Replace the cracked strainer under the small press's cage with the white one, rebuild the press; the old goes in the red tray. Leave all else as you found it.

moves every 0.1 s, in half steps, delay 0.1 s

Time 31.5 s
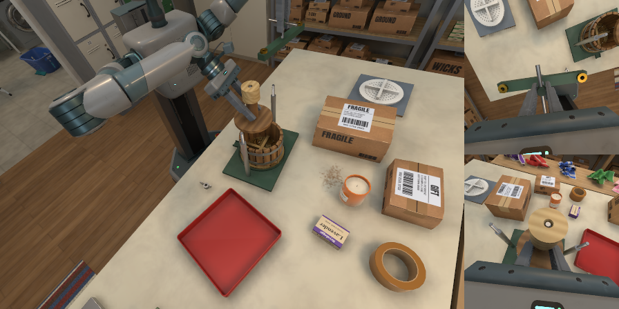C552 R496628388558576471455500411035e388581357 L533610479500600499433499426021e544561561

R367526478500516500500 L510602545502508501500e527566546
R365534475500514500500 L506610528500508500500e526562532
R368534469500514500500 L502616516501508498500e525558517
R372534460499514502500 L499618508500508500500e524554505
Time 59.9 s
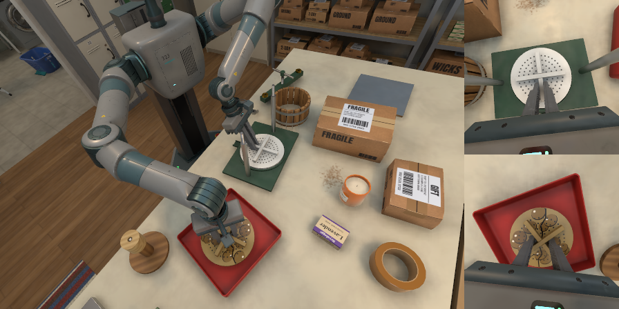C552 R470680309500600500404500472040e396608353 L497676393533593482452500412011e515568466

hold
R500498504501500498518 L501498503500500500524
hold
hold
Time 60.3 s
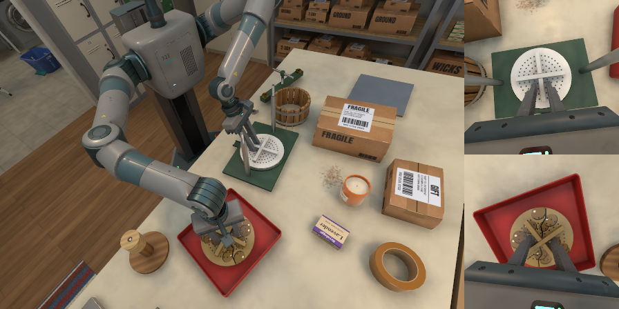C552 R470680309500600500404500472058e396608353 L497676393533593482452500412035e515568466

R499498502
R499492502 L498494504
R499466502 L498468504
R498434504497500501500 L498436504499498502506e496470520
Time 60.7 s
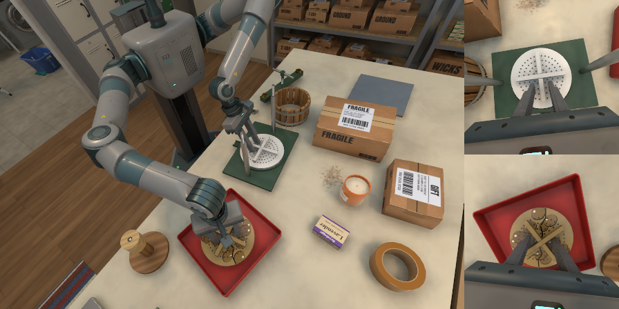C552 R470679309500600501404501472058e396608353 L497675393533593482452500412035e515567466

R492402503492498499497 L497408514500492504500
R476390505487496495500 L492400529501484509500
R445404508480492492500 L486424566502478512500
R412428509478492491500 L479456597501474513500e525460560
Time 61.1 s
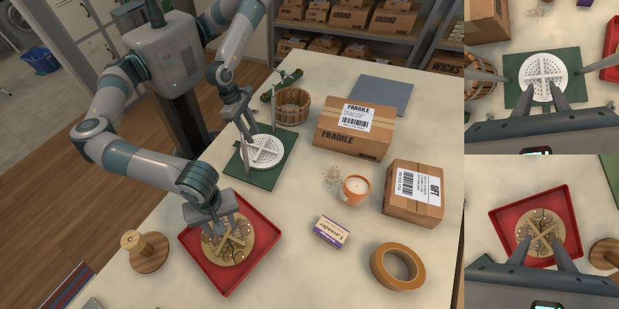C552 R468664309502600495404501471055e393602353 L496661396531594484457499410041e515561471

R391448513476492490500 L476484622503474514500e530464564
R382454514476492490500 L478492632502474516500e534468570
R379454515478492491500 L493496633504474517500
R379454515478492491500 L512496633504472517500
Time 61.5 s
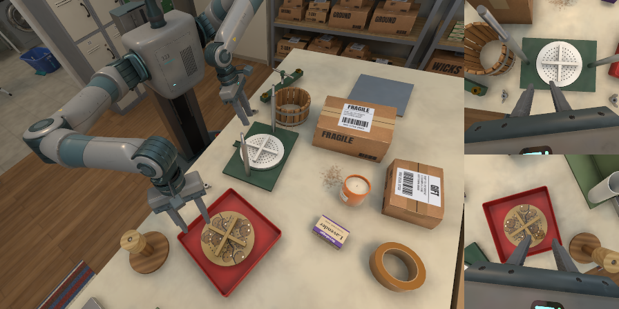C552 R449655310509598481406502466055e367596351 L493657416525596489472496404041e519553483

R381454516480492492500 L540498624504470517500
R382454514478492491500e359512533 L561498614504468517500
R382454514478492491500e362516541 L583498597504470517500
R381454516478492491500 L597498585504472517500
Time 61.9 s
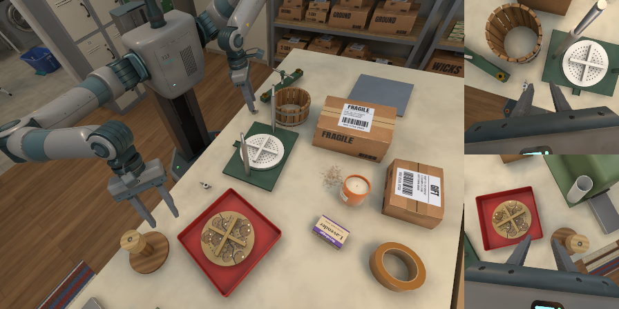C552 R429647312516593468408502461055e340598355 L499657436517598494489496401041e530552500

R384460515476492490500 L603496577504474517500e565536615
R387472512472490489500 L606496574505474515500e558536612
R399506510470490488500 L607496572503474514500e550542609
R412540509472490489500 L606496569504474512500e555566607
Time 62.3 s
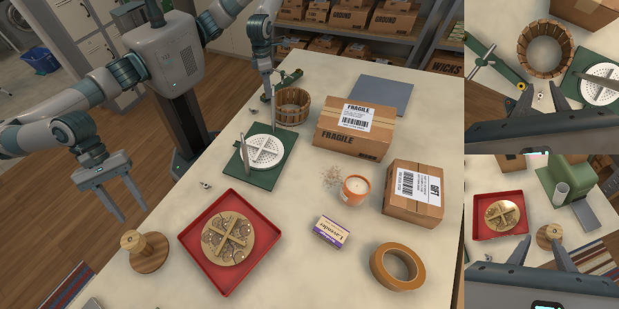C552 R409641314524586455410502455055e316604364 L517657449508600498505497400041e542557521

R440568508475492492500 L595498563502478512500e547568595
R470572505481494494500 L580498552503482510500
R492552503489496495500 L551498534502488505500
hold
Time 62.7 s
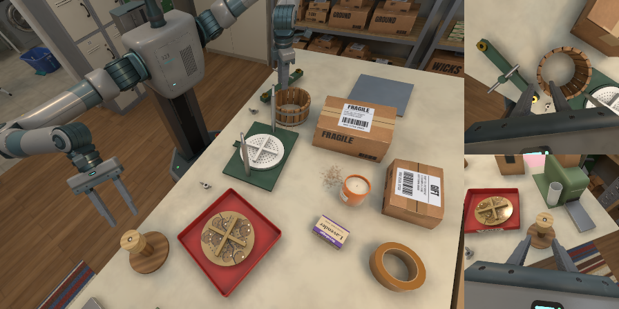C552 R399652315531577445413500451055e299615375 L533656459500600499518499402041e550568539

hold
hold
hold
L501500503
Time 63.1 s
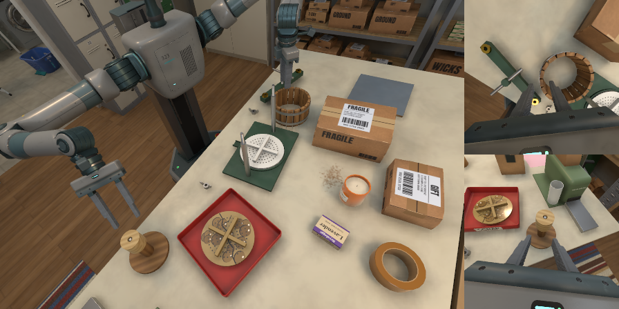C552 R399654315532577444413500451055e297617376 L534656460500600500520500402041e551569542

hold
L501500503
L501500503
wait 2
R507516488
R514538471
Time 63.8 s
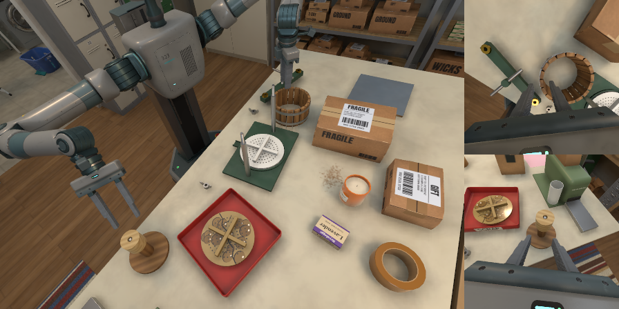C552 R399654315532577444413500451055e297617376 L534656460500600500520500402041e551569542

R523560455499500502500
R528570449 L499504502
R530572448 L499528502500502500500
R529568451 L500556504500504500500
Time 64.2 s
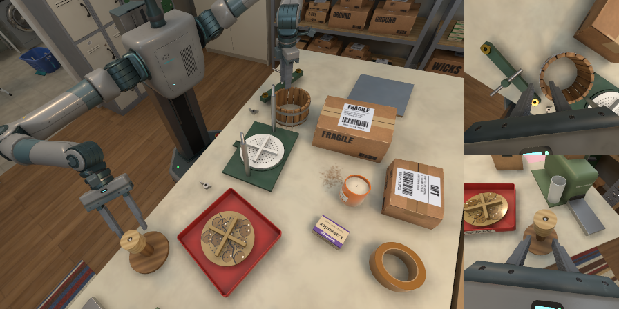C552 R403664307531577444413500451055e301616373 L534657460500600500520500402041e551569542

R525558460 L500572504e522548488
R520544467 L500572504e525558491
R514530477 L498556504
R509522484 L498540504
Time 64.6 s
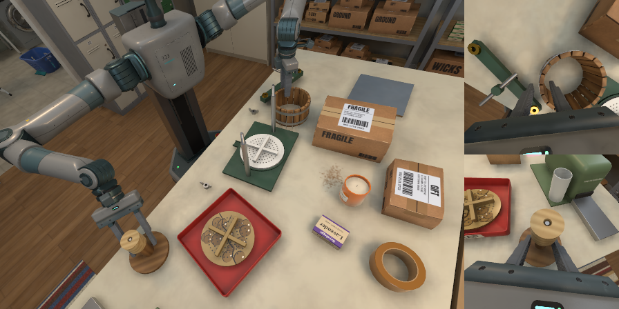C552 R407675299531577444413500451055e307616369 L535669460500600500518500402041e554576540

R505512493 L499520502
hold
hold
R499496502498500499460 L499500502498500499460
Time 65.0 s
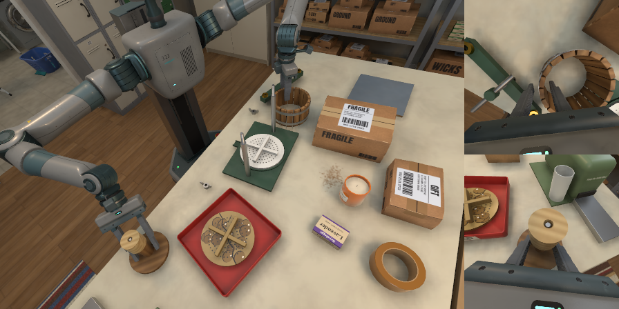C552 R408677298531577444413500451055e309616368 L534673460500600500518500402041e555579539

R499496502498500499460 L498500504498500499460
R499498502500500500465 L498498504500500500470
hold
L501498503
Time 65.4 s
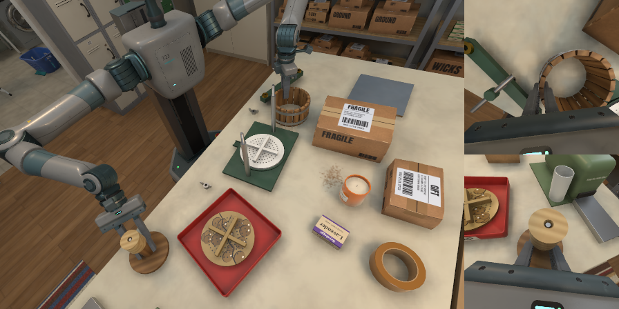C552 R408677298531577444413500451035e309616368 L534673461500600500518500402011e555580539

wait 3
L499498502
L499496502
hold
hold
L499476502
L499452502
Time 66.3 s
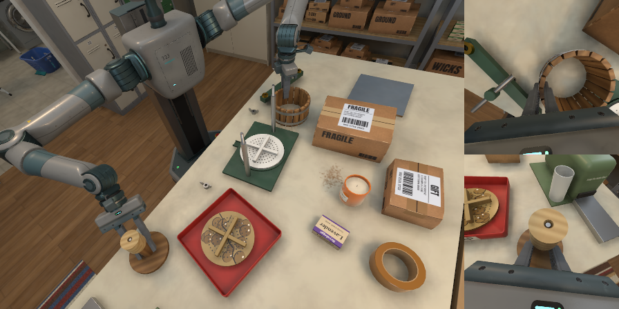C552 R408677298532577444413500451035e309616368 L534673461500600500518500402011e555580539

L498416499
L497386501
L500366500e477448525
L500360500e473444524
